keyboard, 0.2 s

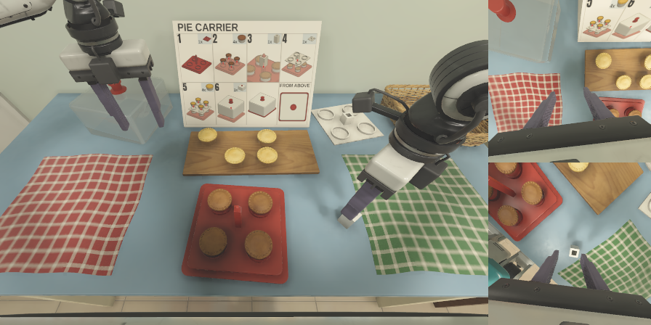R 227 372 189, -1 100 -1, 78 1 62, 55. L -235 317 367, 1 100 1, 99 -1 14, 70. Base. Head 0 52. Camera 1297, 0 79 62, 100 0 0

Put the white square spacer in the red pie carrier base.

R> d11 f14 w4 e2
